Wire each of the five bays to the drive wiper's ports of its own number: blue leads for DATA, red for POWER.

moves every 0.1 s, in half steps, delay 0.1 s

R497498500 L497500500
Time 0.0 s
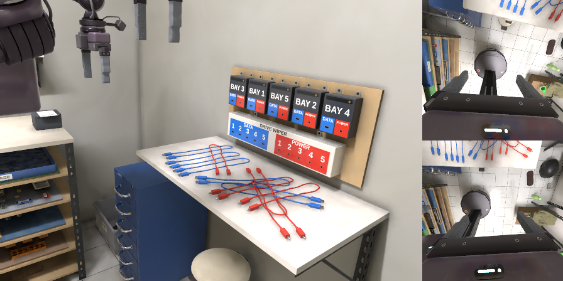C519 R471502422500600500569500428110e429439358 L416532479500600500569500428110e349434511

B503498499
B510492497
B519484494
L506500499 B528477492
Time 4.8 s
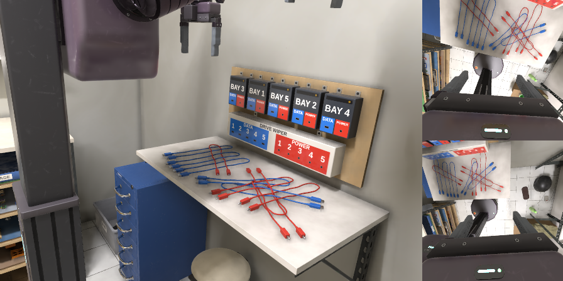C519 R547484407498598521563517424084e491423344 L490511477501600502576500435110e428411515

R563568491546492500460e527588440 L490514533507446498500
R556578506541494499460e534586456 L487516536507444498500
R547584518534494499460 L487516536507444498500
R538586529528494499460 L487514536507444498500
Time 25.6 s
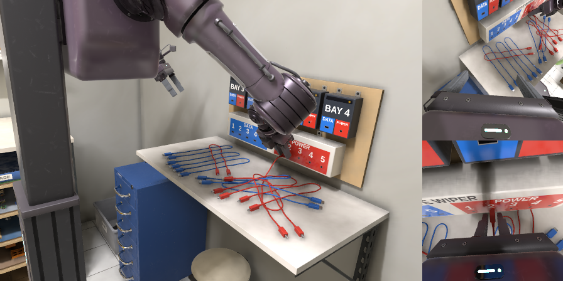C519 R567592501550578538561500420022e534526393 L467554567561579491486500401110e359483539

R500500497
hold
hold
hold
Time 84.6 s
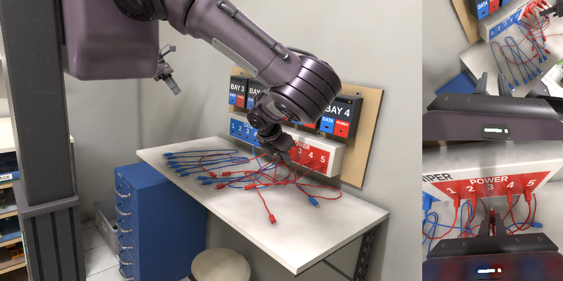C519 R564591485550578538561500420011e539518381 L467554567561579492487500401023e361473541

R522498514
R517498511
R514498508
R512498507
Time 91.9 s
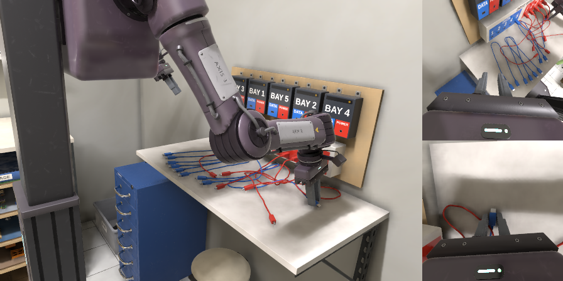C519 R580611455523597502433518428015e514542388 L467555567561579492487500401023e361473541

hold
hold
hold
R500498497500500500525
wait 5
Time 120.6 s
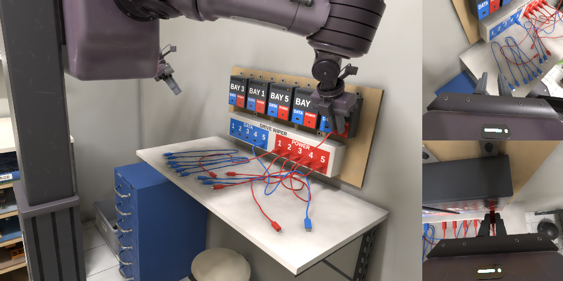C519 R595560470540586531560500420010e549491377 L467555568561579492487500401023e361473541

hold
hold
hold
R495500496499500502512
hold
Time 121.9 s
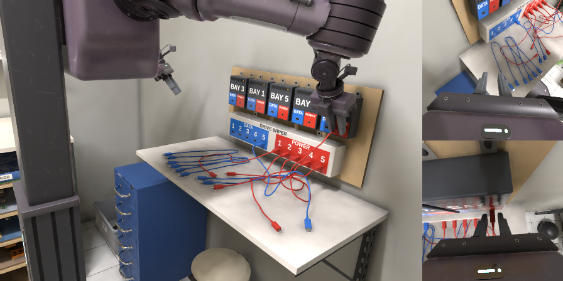C519 R594560470540586530560500420022e549491376 L467554567561579492487500401023e361473541

R491486493500498500503
R481472492500496500500
R462468501496486505500
R443472511493472509500
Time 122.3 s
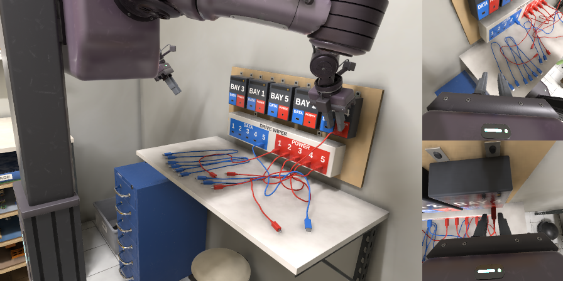C519 R593557469540586531561500421022e549490375 L467554567561579492487500401023e361473541

R428484530489460511500
R420500542485452513500e512492550
R415510548484448511500e511492557
R414514545487446507500
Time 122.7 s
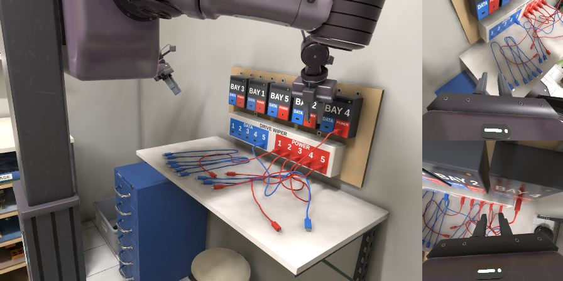C519 R575554477521592532584500446025e550488380 L467554567561579492487500401023e361473541

R411520540488444506500
R412524535490444503500
R414530532493444502500
R418534528497444500500
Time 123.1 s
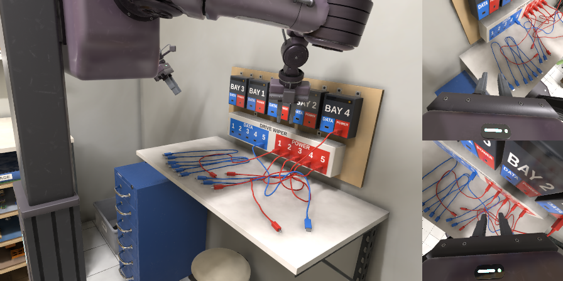C519 R556559487504596529599500486025e551489392 L467554568561579492487500401023e361473541

R423540524500444500500
R427546519504444501500
R433550514506444502500
R439554511509444505500e495518516
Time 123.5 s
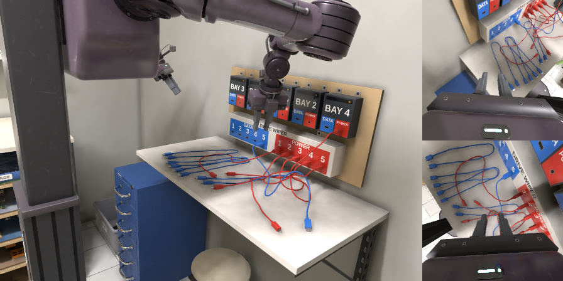C519 R539569492491595529596500529025e550493399 L467555568561579492487500401023e361473541

R445558508512444507500
R456560504514446508500
R464566500514446511500
R472568501515448514500
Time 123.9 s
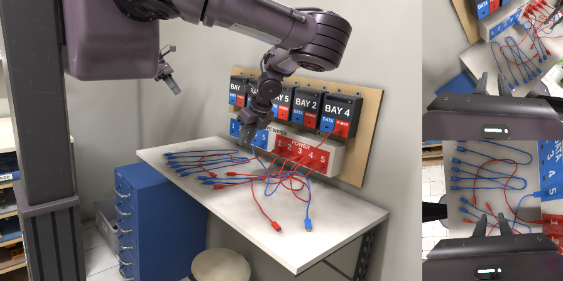C519 R529580494476593530579501562025e549498402 L467554567561579492487500401023e361473541

R480570500515452517500
R487568497514456518500
R494550495510468513500
R497530498505482506500
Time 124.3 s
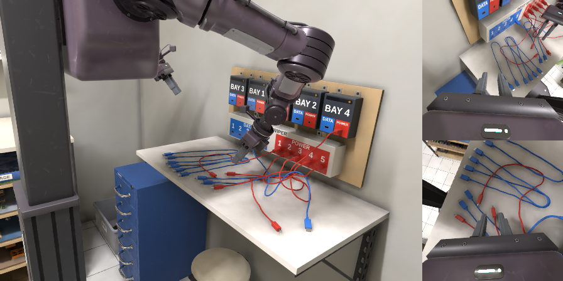C519 R525596495454585526550501586025e545505409 L467554567561579492487500401023e361473541

R498516496503492502500
R499506494
R501500496500500500500
R500500497
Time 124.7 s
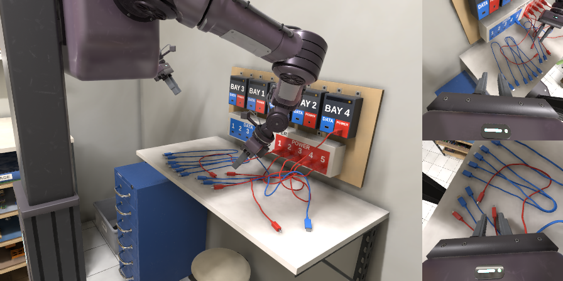C519 R524601495449583524543500590025e544506413 L467554567561579492487500401023e360473541

hold
hold
R496504502498500493500
R491512505496500489500
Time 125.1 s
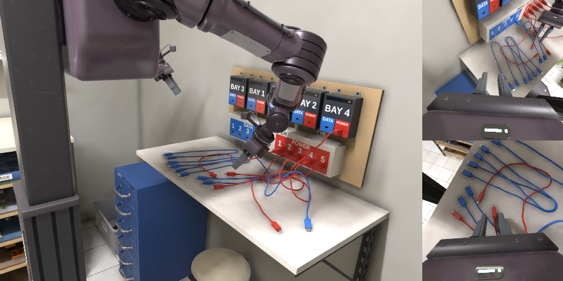C519 R524601495450583524543500590025e544506414 L467555568561579492487500401023e361473541

R487526507494500488500
R487538507494500488500
R489534504
R494524501500500497500
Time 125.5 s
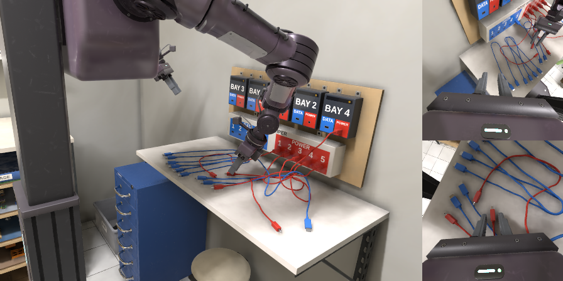C519 R522608497457588520542500591025e541508418 L467555568561579492487500401023e360473541

R497512498
hold
hold
hold
R500500497500500500474
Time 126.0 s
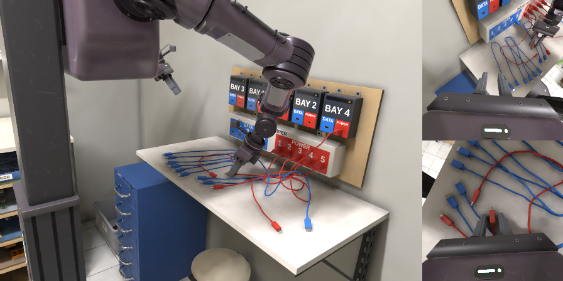C519 R521610497457588520542500591025e540510420 L467554567561579492487500401023e361473541

hold
hold
hold
hold
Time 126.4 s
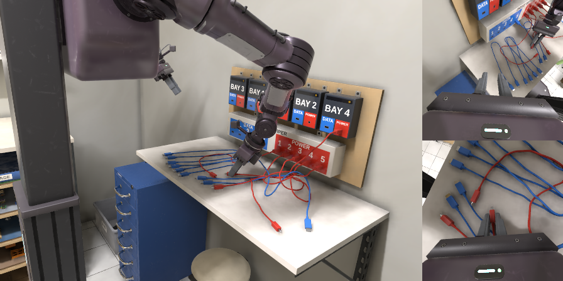C519 R521610497457588520542500591011e540510420 L467555567561579492487500401023e361473541

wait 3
R496484495
R493470489500504500500
R484460472500516500500
R472458451500528500500e527492412
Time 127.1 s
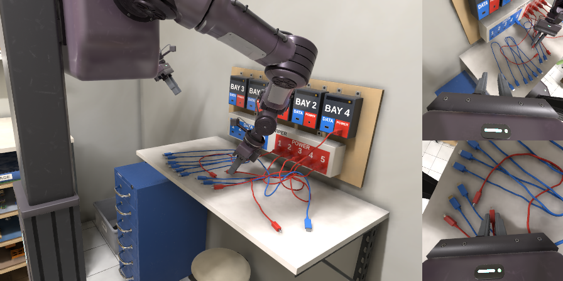C519 R521607497458588520544500590010e541509417 L467555568561579492487500401023e361473541

R460464431503538500500e521498388
R451470419502546501500
R450472418502550501500
R456472426502552501500
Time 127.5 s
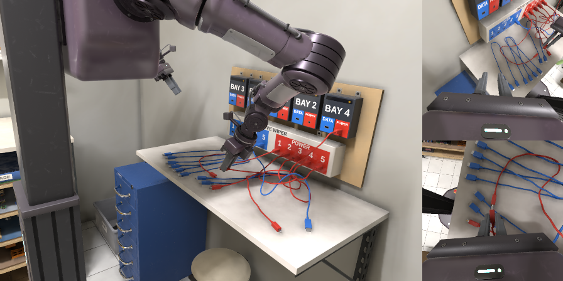C519 R513600483466588531567500574010e546508393 L467554567561579492486500401023e360473541

R483468447503552502500
R515462471503552502500
R545458492505554504500
R568452507506556502500
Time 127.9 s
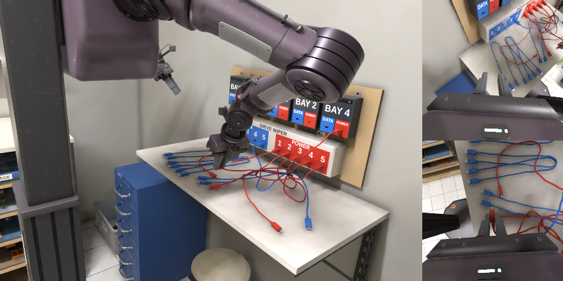C519 R509592471480588544591499542010e543507372 L467554567561579492486500401023e361473541

R576450513506556502500e500478480
R577450514507556501500e503478490
R576450516508556499500
R575450515507556498500
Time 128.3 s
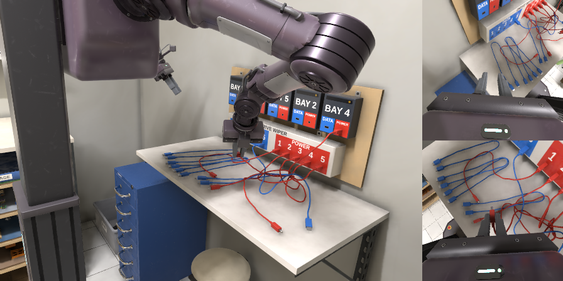C519 R525582474500585553600500500010e542502366 L467554567561579492487500401023e361473541

R576450513506556499500
R577450514507556498500
R576450516505556496500
R575452515505556496500
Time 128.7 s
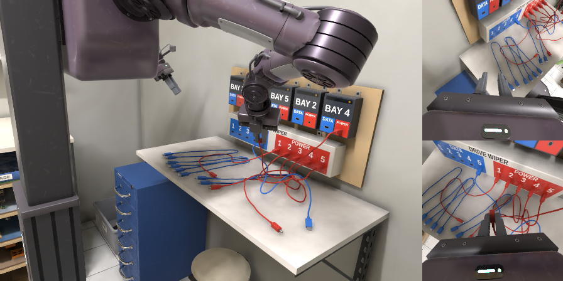C519 R543571478524582552591500458010e543501367 L467554567561579492487500401023e361473541

R573456516505554496500
R567462514504546495500e515502562
R548474510502532497500
R528488506501520498500
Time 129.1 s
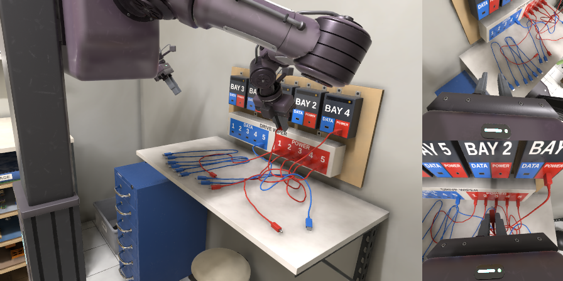C519 R557562481543580542570500429011e546502379 L467555567561579492487500401023e361473541

R513496503
R506498499
hold
hold
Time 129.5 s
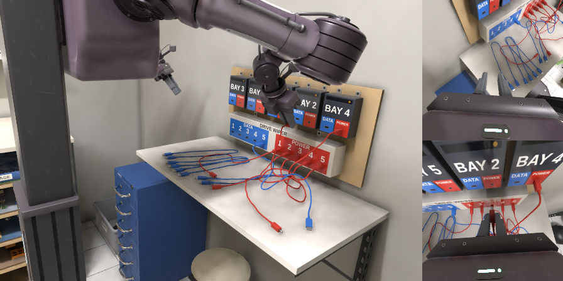C519 R563560483549579537561500420011e547502383 L467555568561579492487500401023e361473541

R500500497
hold
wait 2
R519498508499502502500
R539498518499502504500
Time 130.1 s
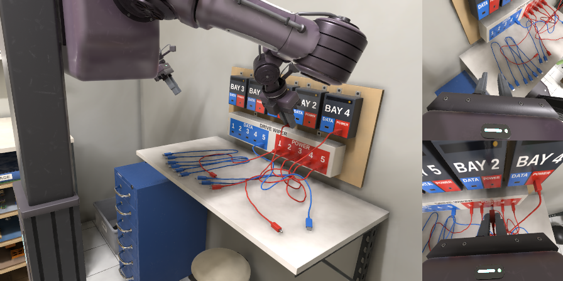C519 R563560483549579537561500421011e547502383 L467555568561579492487500401023e361473541

R544498524
R542500525
R530498520500500500500
R522496514
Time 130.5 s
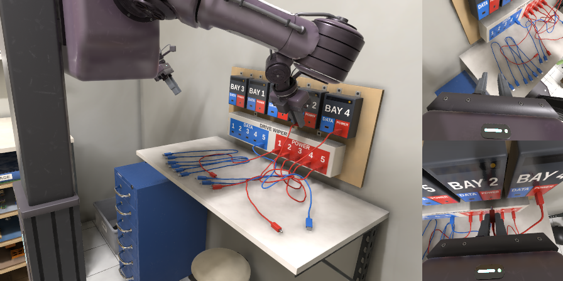C519 R571560487547580536560500420011e548502387 L467555568561579492487500401023e361473541

R515498509
R514498505
R512498507
R515500509e503492515
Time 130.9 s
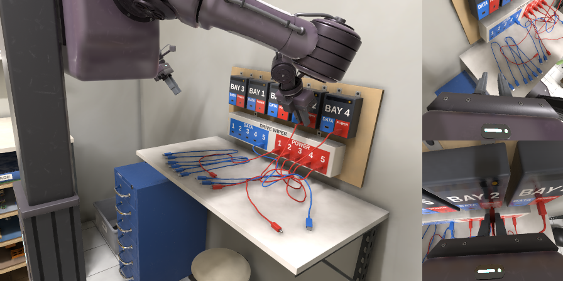C519 R576560491548580536560500420011e548502390 L467554567561579492487500401023e360473541

R519500512
R522502514
hold
R520502510
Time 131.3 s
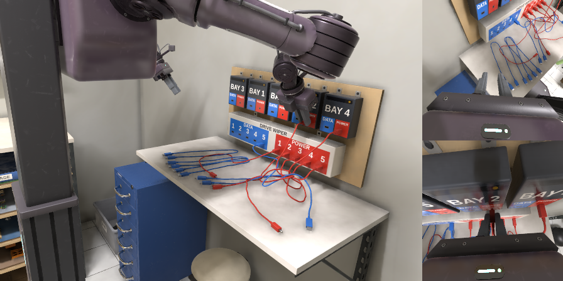C519 R577560492547581535560500420010e548501392 L466554567561579492486500401023e361473541

hold
hold
R517502511
R520502513
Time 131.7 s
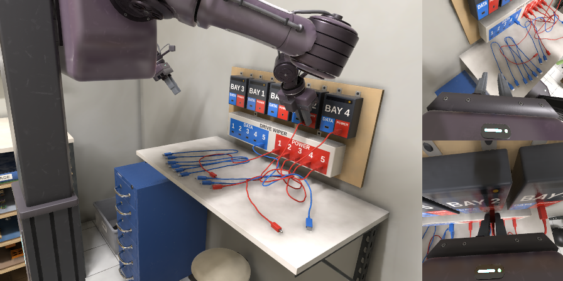C519 R578560492547581535560500420010e548501392 L466554567561579492487500401023e361473541

hold
hold
R511500506
R503500500
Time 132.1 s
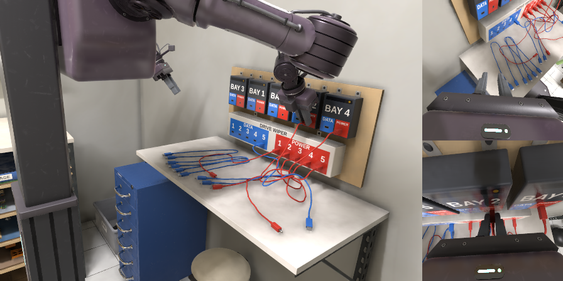C519 R578560492547581535561500420010e548501393 L466554567561579492486500401023e361473541

R498500496
R496498495
hold
hold
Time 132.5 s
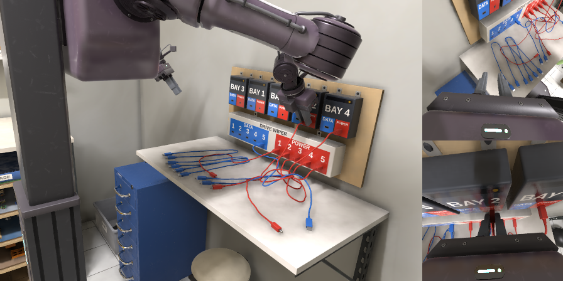C519 R578560492547580536560500420010e549501391 L467555568561579492487500401023e361473541

hold
hold
R496498495500500500512
hold
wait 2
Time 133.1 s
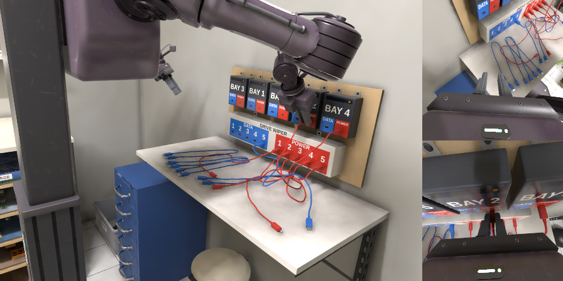C519 R578560492548580536560500420010e548501391 L467555568561579492487500401023e360473541

hold
hold
hold
hold
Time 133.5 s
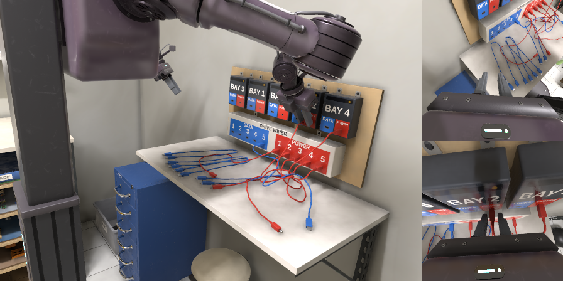C519 R577560492548580536560500420022e548501390 L467554567561579492487500401023e360473541

hold
hold
R492488491500498500506
R481476485500496500500
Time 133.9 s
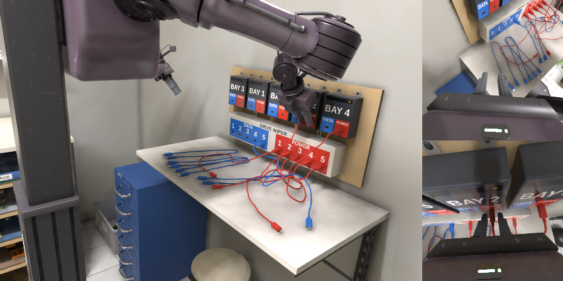C519 R577560492547580536560500420022e548501391 L467555568561579492486500401023e360473541

R467474484501486498500
R454478484501474498500
R449492488500460500500
R445504493500450500500
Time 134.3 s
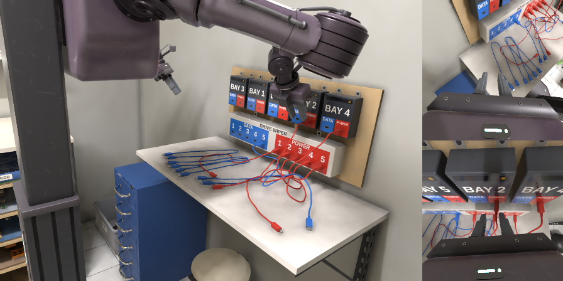C519 R569555489542580543571500430028e548500385 L467554567561579492486500401023e360473541

R442512496503444500500
R441514497503442500500e492492458
R441514497503444500500e495490468
R441512497503444500500
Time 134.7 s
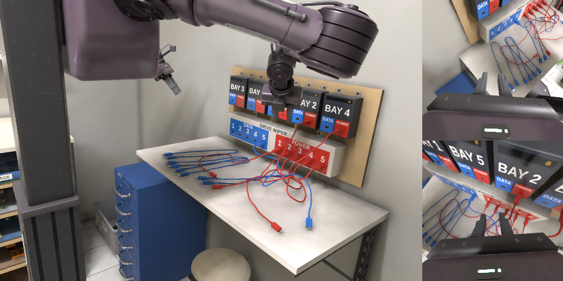C519 R556558489521579557594500466028e547498375 L467554567561579492486500401023e361473541

R440514496503444500500
R441512497503444500500
R442512496502444501500
R441514495502444501500
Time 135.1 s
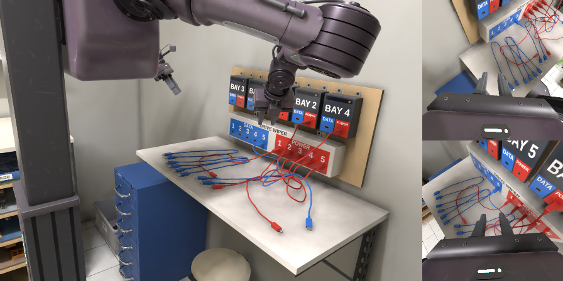C519 R543561489495578562600500508028e546498371 L467554567561579492487500401023e361473541

R441514497502444501500
R440514496502442501500
R442512496503444500500
R442512496502444501500e512496550
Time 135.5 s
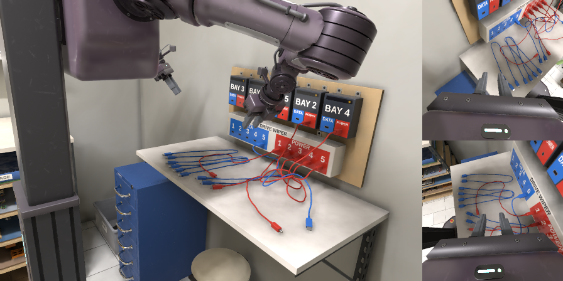C519 R530564489469577555587500549028e547499376 L467554567561579492487500401023e361473541

R441512497502444501500
R441512497502444501500
R440514496502444501500
R441514495500444503500
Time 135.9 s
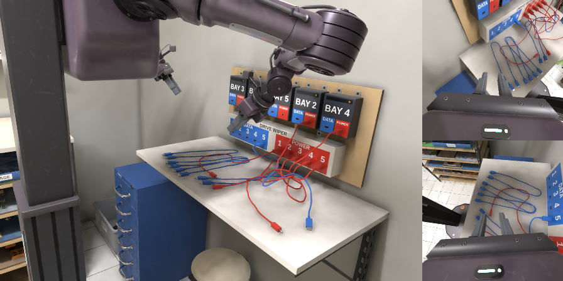C519 R517567489447576538558500581028e549499387 L467554567561579492487500401023e361473541

R442512496500444503500
R444514497502446501500
R450526496502454501500
R460542497500462500500
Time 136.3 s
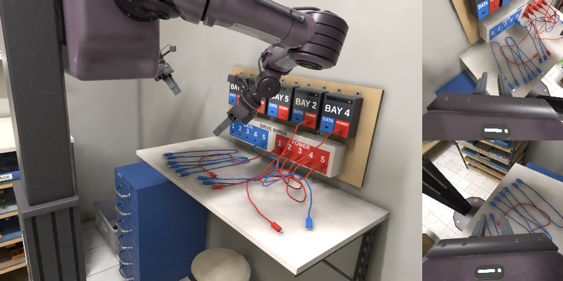C519 R505571489435575513520500598028e549498405 L467555568561579492487500401023e361473541

R475566496500476500500
R488584496500490500500
R496594495500496500500
R500590497
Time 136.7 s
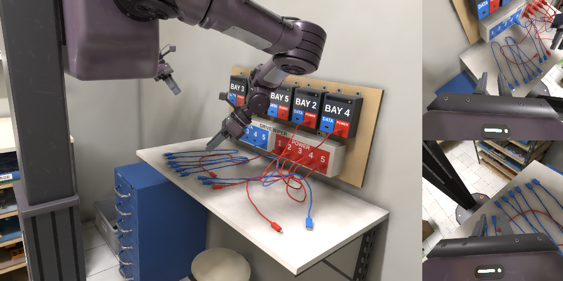C519 R500587489434575503504500600028e544502417 L467555568561579492487500401023e361473541

R500568497
R500540497
R500520497
R500508497
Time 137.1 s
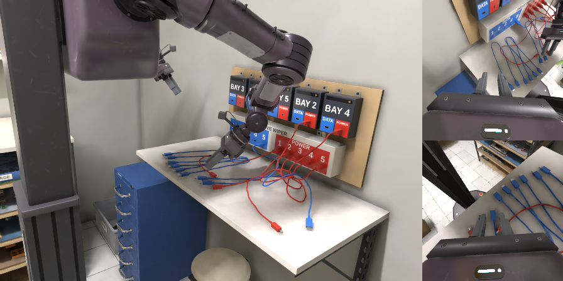C519 R500600488433575502504500600028e540508422 L467554568561579492487500401023e361473541

hold
hold
hold
R497506498501500498496
R492516497
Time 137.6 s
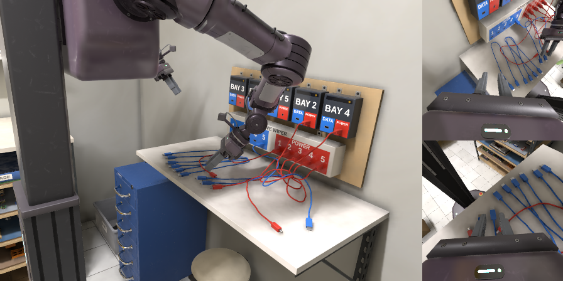C519 R500601489434575503504500600028e539509423 L467555567561579492487500401023e361473541

R490532497499500494500
R487540497499500492500
R488534499501500493500
R494522498e491504508
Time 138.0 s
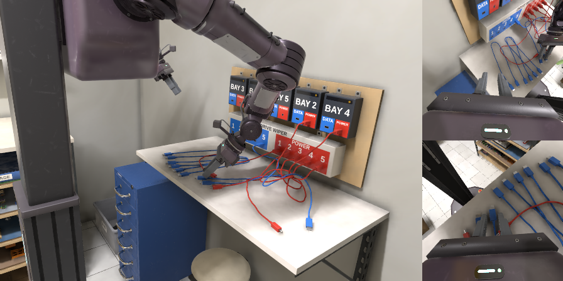C519 R498608488437578502504500600024e537511424 L467555568561579492487500401023e361473541

R497512498e495498509
hold
hold
hold
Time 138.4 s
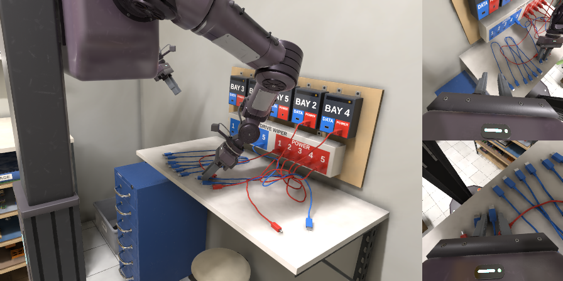C519 R497611489438578503504500600025e536512425 L467554567561579492487500401023e361473541

R500500497500500497475
hold
hold
hold
hold
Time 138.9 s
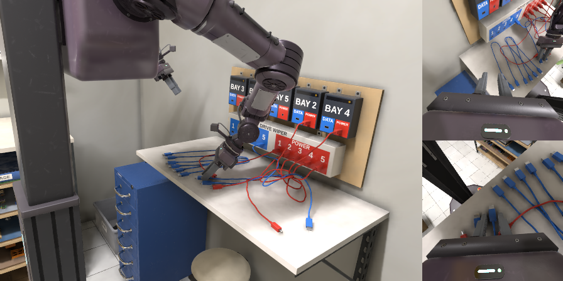C519 R497611489438579503504500600021e536512425 L467555567561579492487500401023e361473541

hold
hold
hold
R497488488500502500500
R496474482
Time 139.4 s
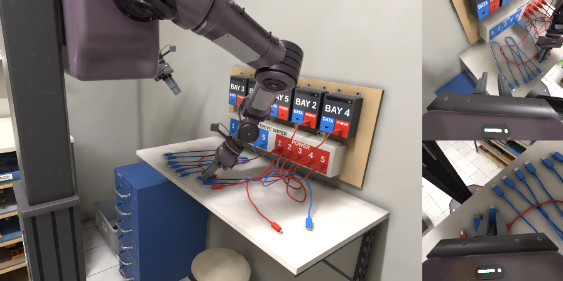C519 R497610488439579503504500600015e536512425 L467555568561579492487500401023e361473541

R494458488500510497500
R492450494501522493500
R491456508499534489500
R490464520497544485500
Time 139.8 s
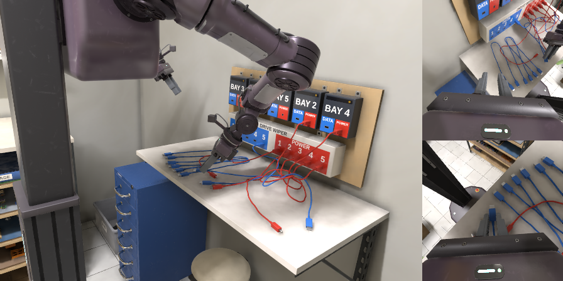C519 R496602487443581510517500599015e542510415 L467554567561579492486500401023e360473541

R492470527495550484500
R495474529495552484500
R500474530492554484500
R504476528490554487500
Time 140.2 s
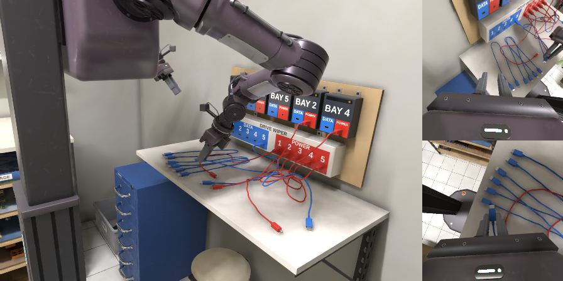C519 R495595493460588525552500585015e543511408 L467554567561579492487500401023e361473541

R506476525490554490500
R507476523490554490500
R511478521489554491500
R514480521488554493500e489496540
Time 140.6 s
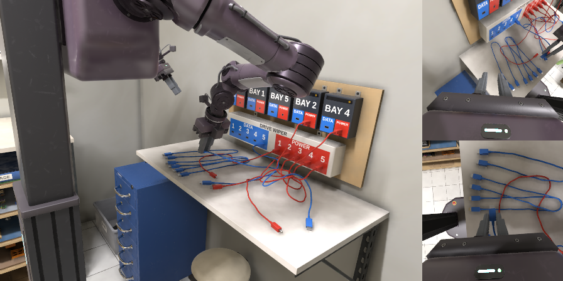C519 R496591499477593530579500561015e542512411 L467555568561579492487500401023e361473541

R517480521489554494500e490492543
R521480519491554495500
R523482516491556498500
R525482517493556499500
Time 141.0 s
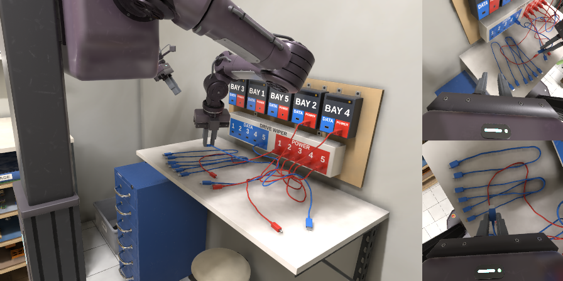C519 R501586504495596528598500519015e539512419 L467555568561579492487500401023e361473541

R527486514496556499500
R527488514498556499500e495480532
R529490515503556500500e498476529
R535492517506556499500e489500517
